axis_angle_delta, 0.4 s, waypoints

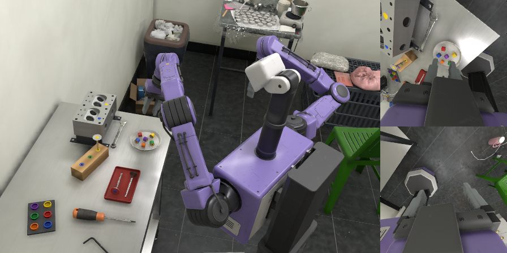R 332 -423 135, 0 0 -100, 0 -100 0, 94. L 542 9 131, 13 26 -96, -58 -76 -28, 30. Camera -304 906 1140, 44 -61 -66, -76 -65 10

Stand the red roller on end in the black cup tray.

right position: 0.0 0.0 0.0
left position: 0.3 -0.3 -2.1; rotation: 0.52 0.13 -0.84 28.9
